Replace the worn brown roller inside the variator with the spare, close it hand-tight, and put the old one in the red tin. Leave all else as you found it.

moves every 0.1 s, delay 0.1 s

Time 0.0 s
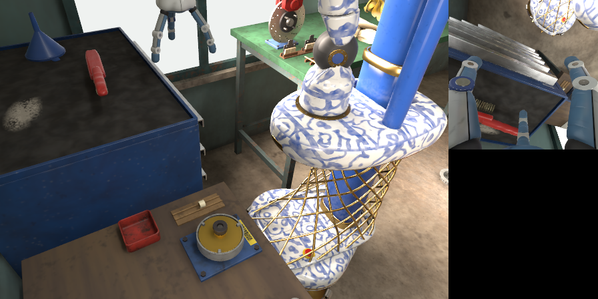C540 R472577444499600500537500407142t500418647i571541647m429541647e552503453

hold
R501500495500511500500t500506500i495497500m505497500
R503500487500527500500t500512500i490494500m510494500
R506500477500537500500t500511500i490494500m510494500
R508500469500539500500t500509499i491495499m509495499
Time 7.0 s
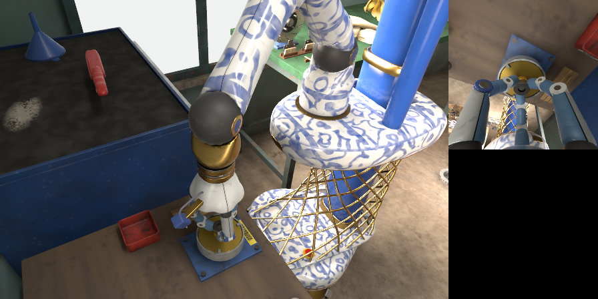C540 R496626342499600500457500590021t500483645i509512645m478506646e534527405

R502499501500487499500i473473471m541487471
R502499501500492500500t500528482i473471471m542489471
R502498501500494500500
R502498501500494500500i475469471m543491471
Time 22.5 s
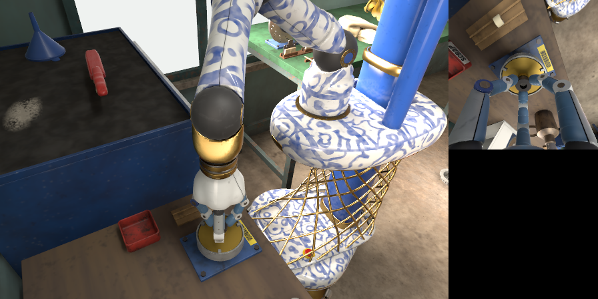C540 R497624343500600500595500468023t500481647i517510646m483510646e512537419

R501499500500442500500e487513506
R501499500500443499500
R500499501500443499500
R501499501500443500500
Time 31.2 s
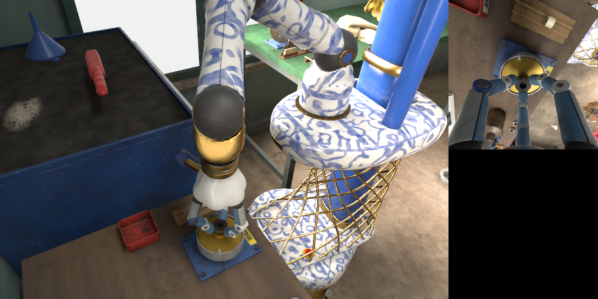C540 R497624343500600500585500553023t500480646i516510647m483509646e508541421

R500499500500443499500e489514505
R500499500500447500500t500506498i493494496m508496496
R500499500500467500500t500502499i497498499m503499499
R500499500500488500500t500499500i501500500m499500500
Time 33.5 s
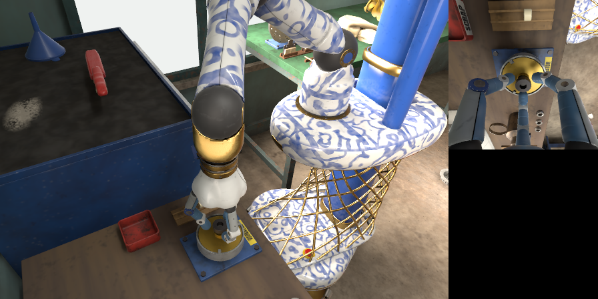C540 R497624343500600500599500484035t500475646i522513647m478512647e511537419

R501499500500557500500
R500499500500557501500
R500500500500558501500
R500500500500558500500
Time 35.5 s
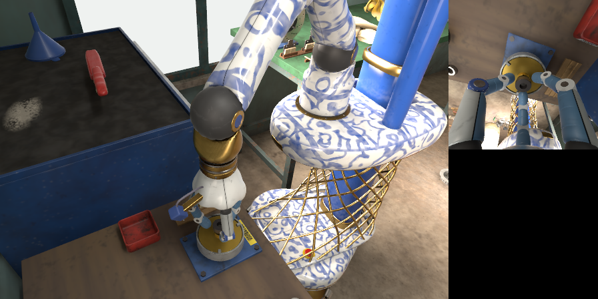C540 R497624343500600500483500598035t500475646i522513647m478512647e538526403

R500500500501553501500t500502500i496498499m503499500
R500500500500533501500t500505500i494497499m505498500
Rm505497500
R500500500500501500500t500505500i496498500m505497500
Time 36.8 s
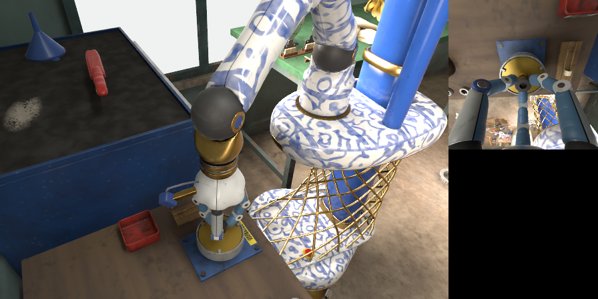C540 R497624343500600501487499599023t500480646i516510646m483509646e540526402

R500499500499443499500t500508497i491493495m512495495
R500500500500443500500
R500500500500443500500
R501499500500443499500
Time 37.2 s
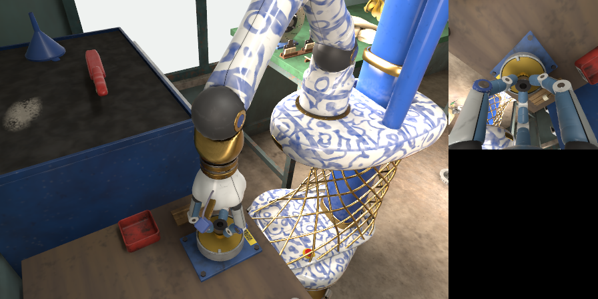C540 R497624343499600500416499554023t500481646i516510646m483509647e535526405

R501499500500443499500
R500500500500443499500
R500500501500443499500e485503510
R500499501500443499500
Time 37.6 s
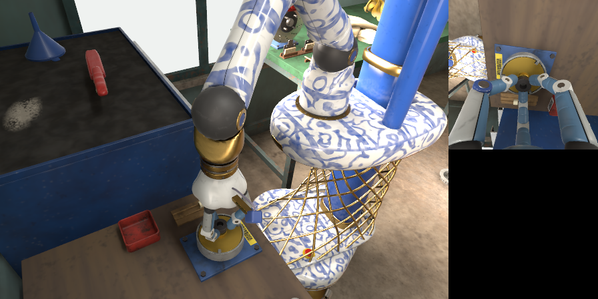C540 R497624343500600500405500470023t500481646i516510646m483509647e530527409

R500499500500443499500
R501500500500443499500i491492495m512495494
R501500500500443499500
R500499500500442499500
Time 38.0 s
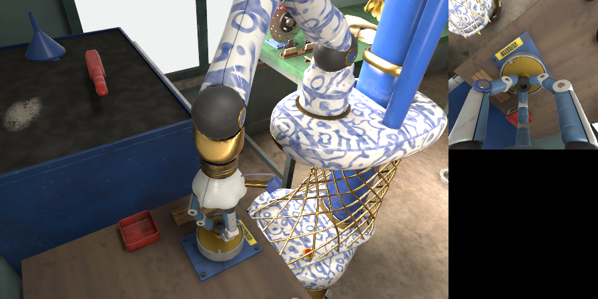C540 R497624343500600500462500407023t500481646i517510646m484509646e524529412

R501499501500443499500
R501499501500443499500e486507509
R501499501500442500500
R500500500500442500500
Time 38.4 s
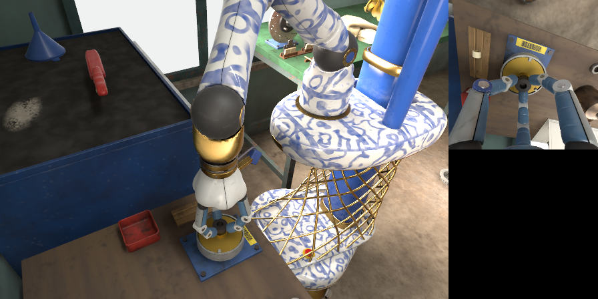C540 R497624343500600500537500407023t500481646i517510646m483510646e520531415

R500499500500443499500
R500499501500443499500
R501499501500442500500e487511508
R501499501500443500500
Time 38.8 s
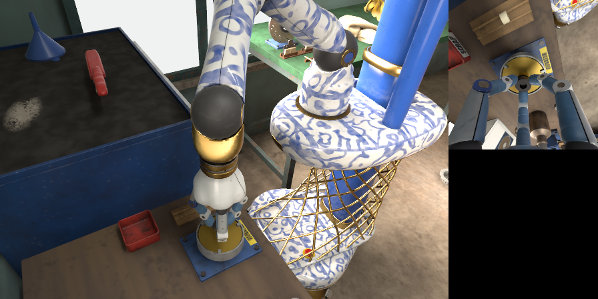C540 R497624343500600500595500469023t500481646i517510646m484509646e515534418

R500499500500443499500
R500500500500443500500
R500500501500442500500
R500500500500442500500
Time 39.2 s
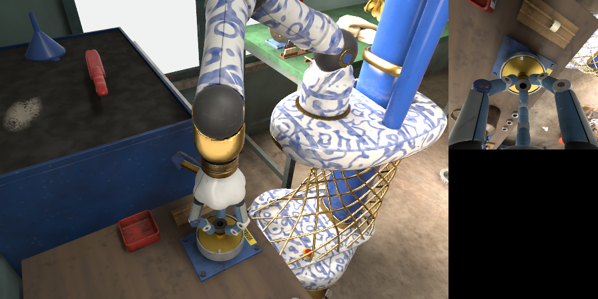C540 R497624343500600500585500553023t500480646i517509646m484510646e510539420

R500500500500443500500m510495495
R500500500500447500500t500506498i493495497m508496497e489513505
R500500501500467499500t500502499i497498499m503499499
R499500500500489499500t500499500i501500500m499500500
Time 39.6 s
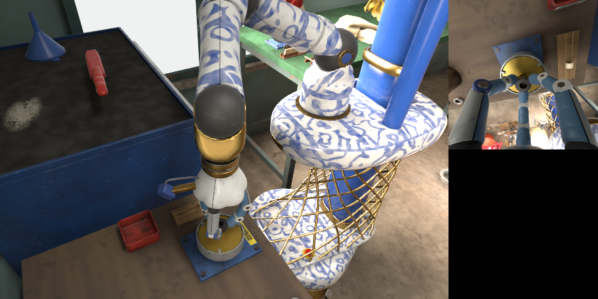C540 R497624343500600500519500598024t500480646i518509646m484510646e505545422

R500499500t500499500i501501500m499501500
Rt500498500i501501500m499501500
Rt500498500i502501500m498501500
Rt500497500m498501500
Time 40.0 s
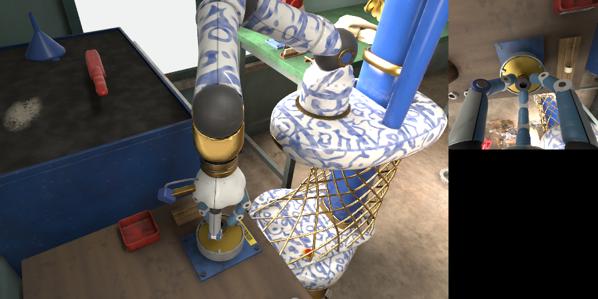C540 R497623343500600500517500599029t500477647i520510646m482511647e505545422

Ri502501500m497501500
Ri501502500m497501500
Rt500499500i501502500
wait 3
R500500500500523501500m499500500
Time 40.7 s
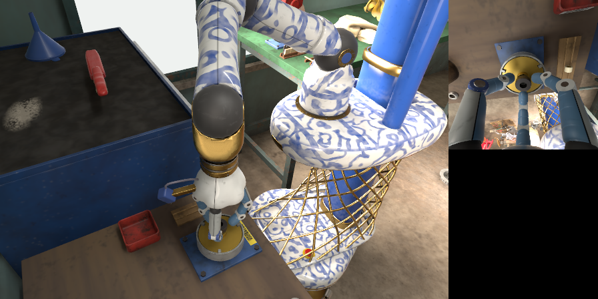C540 R497623343500600500517500599034t500475647i522513647m479512647e505545422

R500500500500547501500
R501499500500555500500
R500499500500556500500
R500500500500556500500e509490496
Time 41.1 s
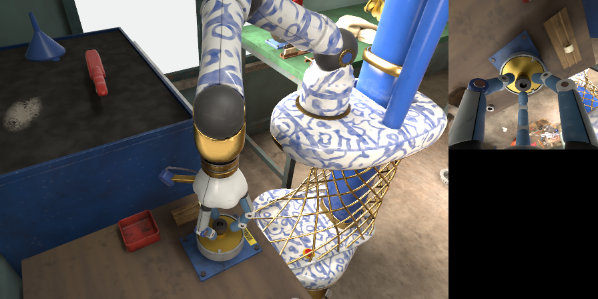C540 R497623343500600500575500567035t500475647i522513647m478512647e509540420

R500500500500556500500
R499500501500557501500
R500499500500556501500
R500499500500555500500
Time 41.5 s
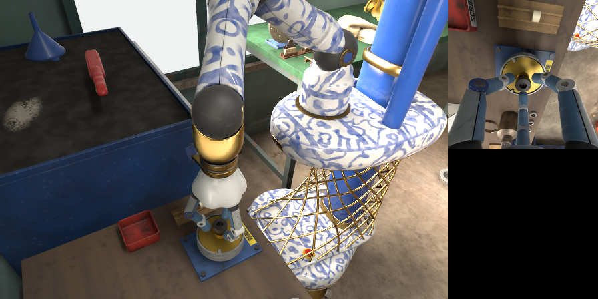C540 R497624343500600500599500487035t500475647i522513647m478512647e514535418

R500500500500556500500e509493495
R500500500500556500500
R500499500500556500500
R501499500500556500500
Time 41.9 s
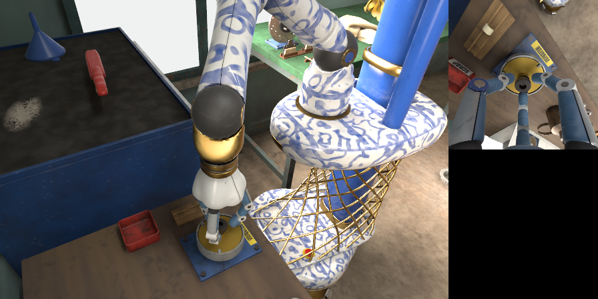C540 R497624343500600500564500423035t500475647i522513647m478512647e517533417

R500500500500551500500t500503500i498498500m503499500
R499500501500532500500t500505500i496497500m504498500
R500499500500511500500t500505500m504498500
Rt500505500i496498500m504497500
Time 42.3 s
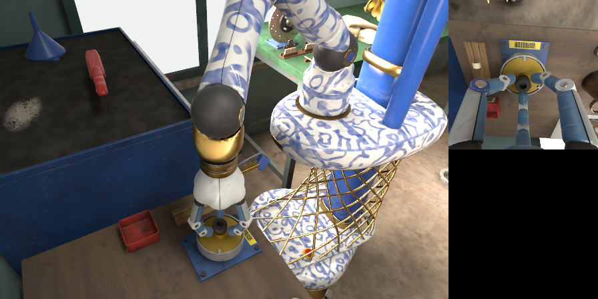C540 R497623343500600500498500400029t500478647i519511647m480511647e522529414

R500500500t500505500i495498500m504497500
R500500500500500500500t500501500i495498500m501500500
Rt500503498i496498498m504498498
Rt500507496i492495495m509495495
R500501501500496500500t500507497
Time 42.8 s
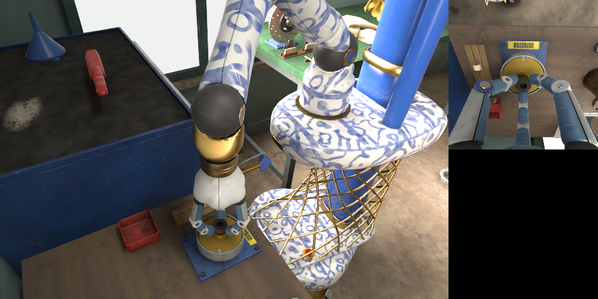C540 R497623343500600500498500400024t500480647i517510647m482510647e522530414

R500500501500476500500
R500499500500455500500
R499499500500446500500
R500500500500444500500t500508497i491495496m509495496e486510507
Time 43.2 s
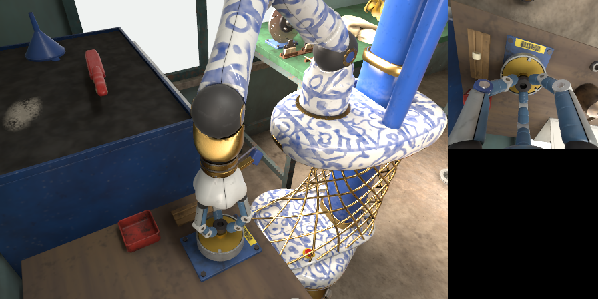C540 R497623343500600500533500406023t500481646i517509646m483510646e520531415

R500500500500444500500i490494495m510494495
R500500500500445500500t500509496m511494495
R500499500500444500500
R500500500500444499500
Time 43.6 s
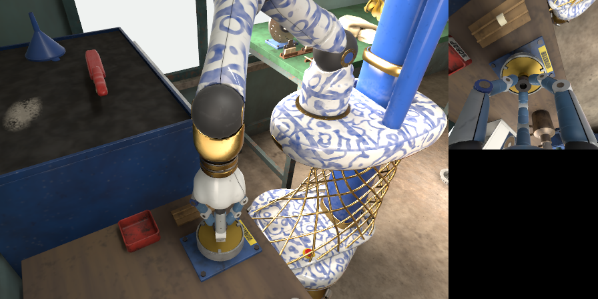C540 R497623343500600500593500463023t500481646i517509646m483510646e514535418

R500500500500444499500i489494495m510493495e487512506
R501500500500444500500
R500500501500444500500
R500499500500445500500
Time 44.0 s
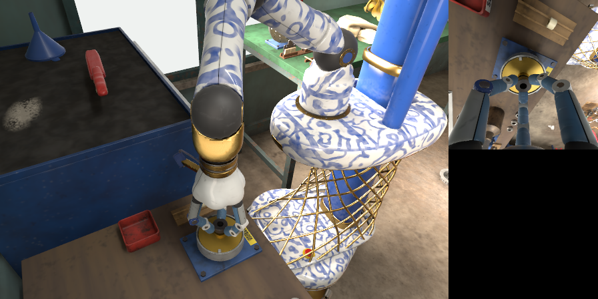C540 R497623343500600500584500555022t500481646i517509646m483510646e508540421

R500499500500444500500e490513505
R500499500500448500500
R500498500500468500500
R501497500500489500500
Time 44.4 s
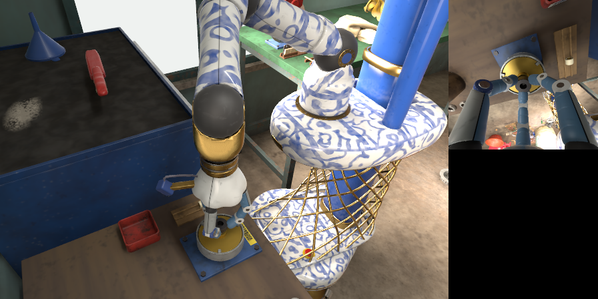C540 R497623343500600500526500596022t500481646i516509646m483510646e505544422

Rt500507497i491495496m509495496
hold
Rt500506498i493496497m507496497
Rm507495497
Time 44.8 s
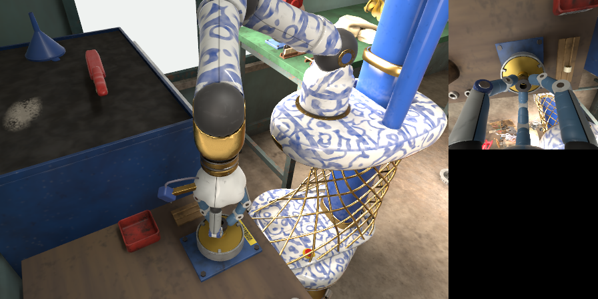C540 R497623343500600500517500599023t500481646i517509646m483510646e505545422

R500499500
R500497501
R500494500500501500500
R497491499500505500500
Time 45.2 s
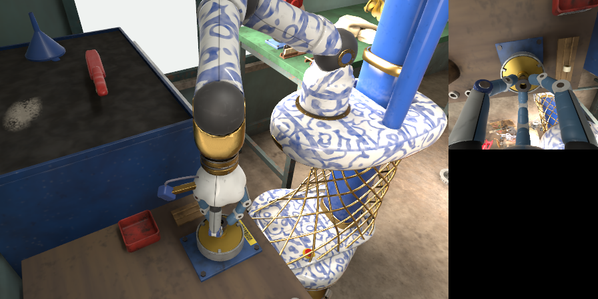C540 R497621343500600500518500598023t500481647i517509646m483510646e505544422

R492489497500510500500
R483491494500515500500
R473495491500519500500
R464499488500521500500
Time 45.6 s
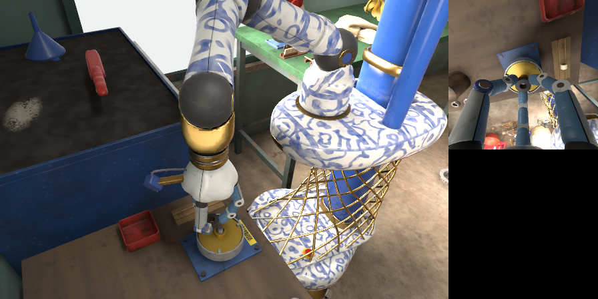C540 R490618340500600500538500592023t500481647i517509646m483510646e506545419

R460504487500521500500t500507497i492495496m508495496
R464517488499521501500t500508496i491494495m510494495
R471529490499520501500t500509496i490494495m511494495
R481533493500520501500
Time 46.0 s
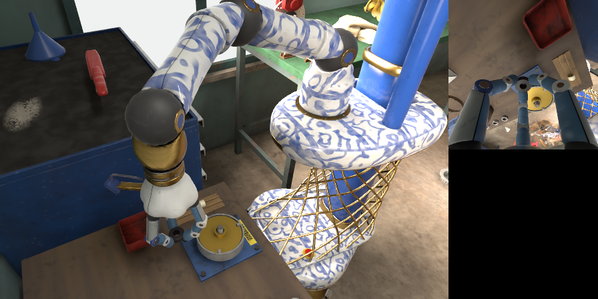C540 R474624335501600500565500576023t500481646i517509646m483510646e506556410

R490532496500520501500e497520493
R496525499499520502500m510493495e495512499
R499518500499517501500
R500512500500510501500
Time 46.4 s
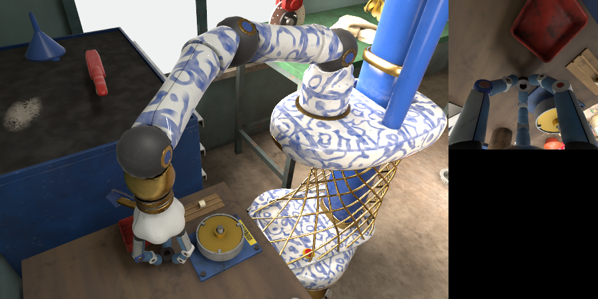C540 R472636334500600499584500554023t500481646i516509646m483509646e505562408

R500508500t500507497i492495496m509495496
R500504500t500506498i493496497m507496497
hold
Rm507495497
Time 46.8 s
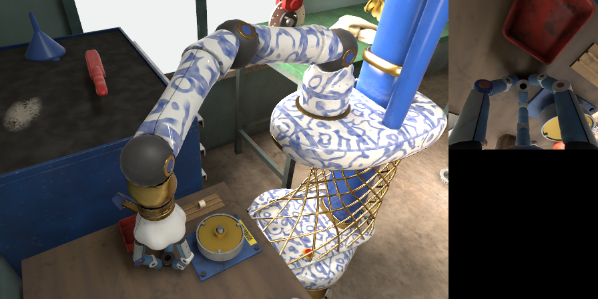C540 R471638334499600500586501551023t500481647i517509646m483510646e505563408

hold
Rt500505498i495497498m505496498
Rt500502499i498499499m502499499
Rt500499500i501500500m500501500
Rt500499500i501501500m499501500
Rt500498500i501501500m498501500
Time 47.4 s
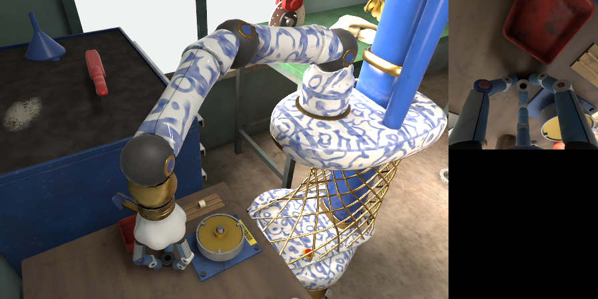C540 R471638334499600500586501552027t500479647i518510647m481511647e505563408

Rt500497500i502501500m498501500
Rt500494500i505503500m495502500
Rm497502500
hold
Rm499501500
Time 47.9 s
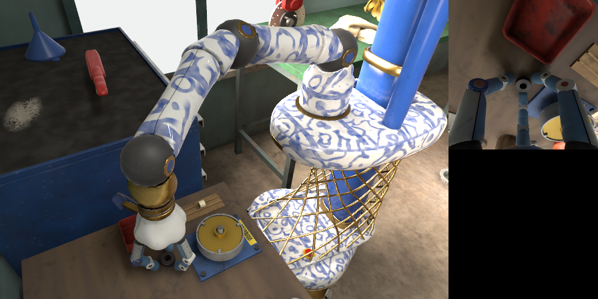C540 R471638334499600500586501552036t500474647i522513647m478513647e505563408

R500499500
R500493500
R500486501500504500500
R501481501500521500500
R503477501500538500500
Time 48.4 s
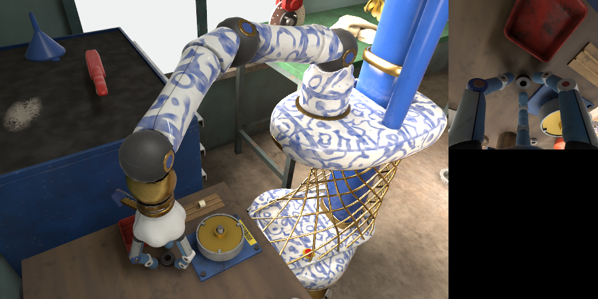C540 R471635334499600500587501550038t500473647i523513647m477513647e505561408

R508473503500546500500
R515471505500548500500
R524476508500549500500
R532484511500548499500e508468516
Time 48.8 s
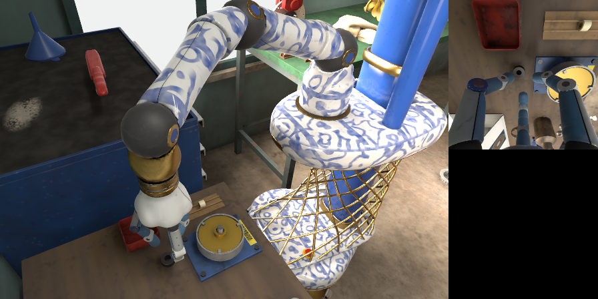C540 R475624336499600500599501487038t500473647i523513647m477513647e508551410

R535492513500548499500e509470516
R535498513500549499500
R532504511500549499500
R527508509501546499500
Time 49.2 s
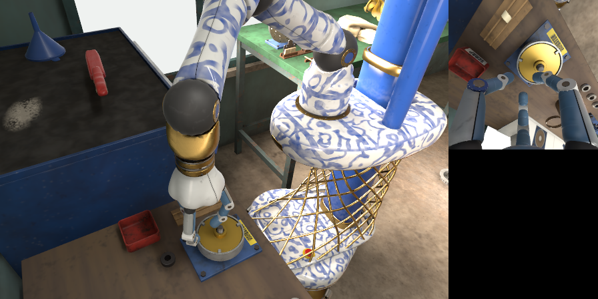C540 R491620341499600499557500418038t500473647i523513647m477513647e515534417

R516513506501530499500
R506516502500514499500
R500514501
R500509500
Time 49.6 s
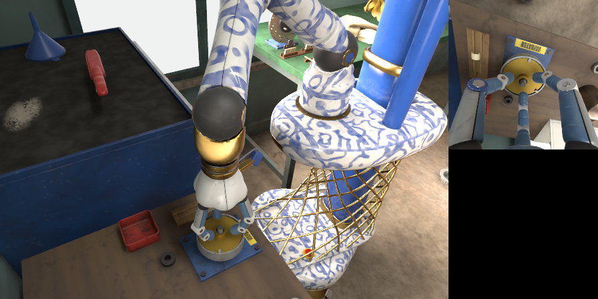C540 R497625343500600500522500403038t500473647i523513647m477513647e517533416

R500504500
hold
R500502500
hold
hold
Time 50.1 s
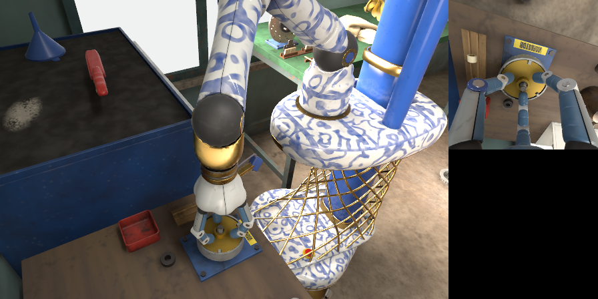C540 R497627343500600500522500402038t500473647i523513647m477513646e517533416

hold
R500501499t500503500i498499500m502499500
Rt500505500i496498500m504498500
Rt500506500i496498500
Rt500505500i496498500m504498500
Rt500505500i496498500m504498500
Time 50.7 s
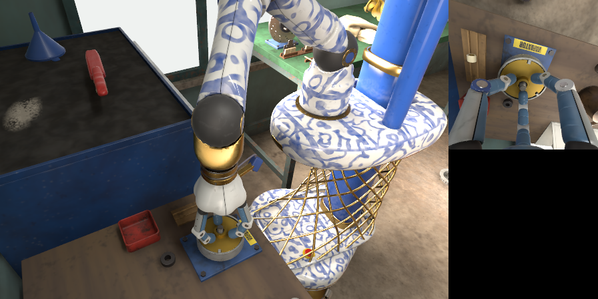C540 R497627343500600500522500402028t500479647i519511647m480511646e517534415

Rt500505500i496498500m504498500
Rt500505500i496497500m504498500
Rt500500499i496497500m500499500
Rt500502499i498499499m502499499
Rt500506497i494497497m506496497
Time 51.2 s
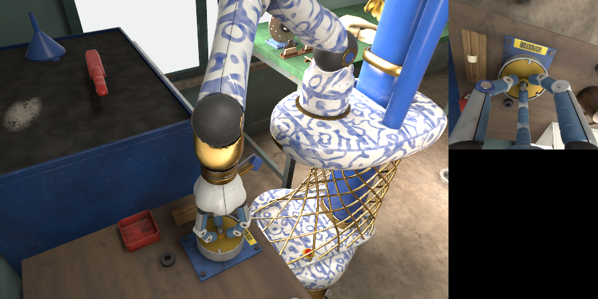C540 R497627343500600500522500402022t500482647i516509647m483510647e517534415

Rt500510496i491496495m511495495
Rt500511496i490494495m511494495
Rt500510496
R500498499i490494495
R500495499
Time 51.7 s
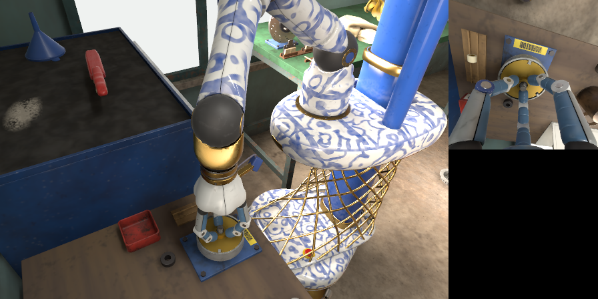C540 R497627343500600500522500402020t500483646i515509646m484509646e517534415

R500491499
R500487500
R501485500
R501486500
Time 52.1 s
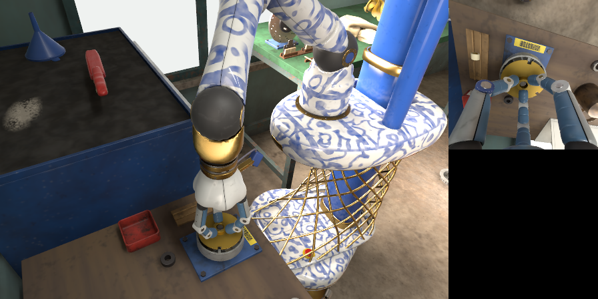C540 R497623343500600500522500402020t500483647i515509646m484509646e518532416

R500491500
hold
hold
hold
R502496498
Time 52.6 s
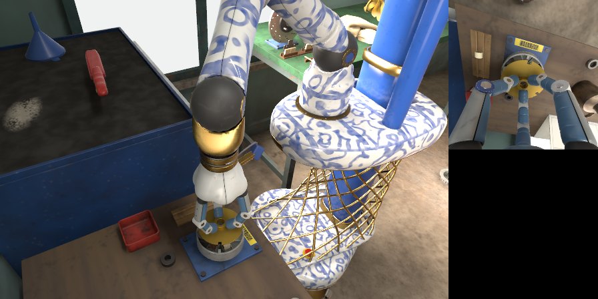C540 R497620342500600500522500402020t500483647i515509646m484509646e519531417

R506492494
R513492488
R519495482
R525499475
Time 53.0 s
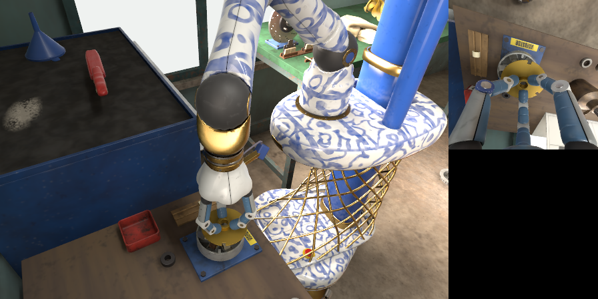C540 R500618340500600500522500402020t500483647i515509646m484509646e520531415

R529504472500499501500e508510478
R528515473
R523526478
R515532485m510493495
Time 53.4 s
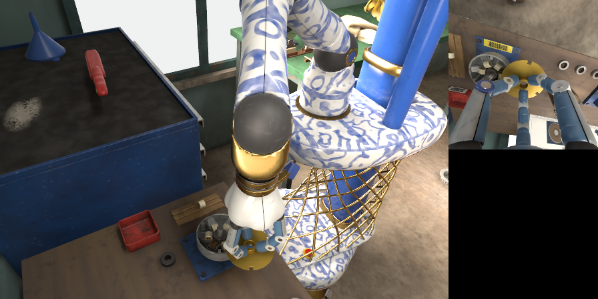C540 R512621328500600500523500403020t500483647i515509646m484510646e523535405

R508531493
R503524498
R501517499
R501512500
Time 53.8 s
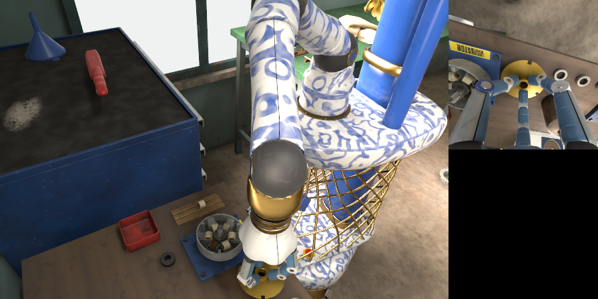C540 R516634324500600500523500403020t500483647i515509646m484509646e524541399

R500509500500499499500t500507497i492495496m508495496
R500504501t500502499i497498499m503498499
Rt500499500i501500500m499500500
Rt500499500i501501500m499501500
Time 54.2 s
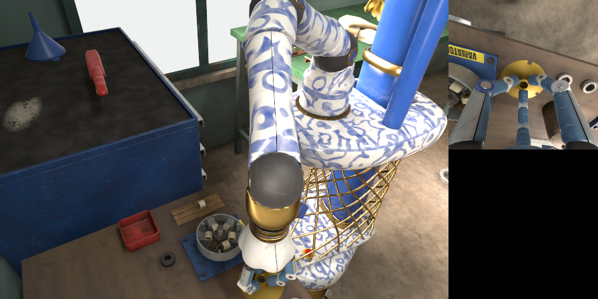C540 R516638324501600500524500403020t500483647i515509646m484509646e523543398

R500500500t500498500i502501500m498501500
Rt500498500i502501500m498501500
Rt500494500i505503500m495503500
Rt500494500i504502500m494503500
Rt500496500m496502500
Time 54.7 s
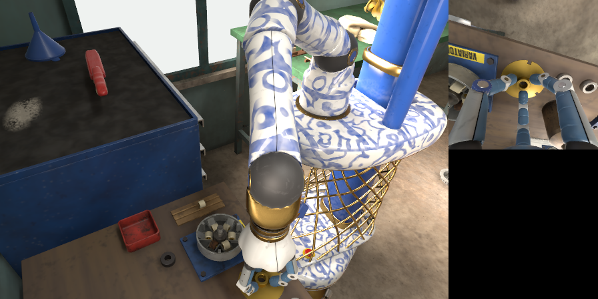C540 R516638324500600500524500403030t500477647i519511647m480512646e523543398

Ri502501500
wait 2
R500493500t500505500i496497500m504498500
R499485500500499500500
R498476501501496499500t500505500
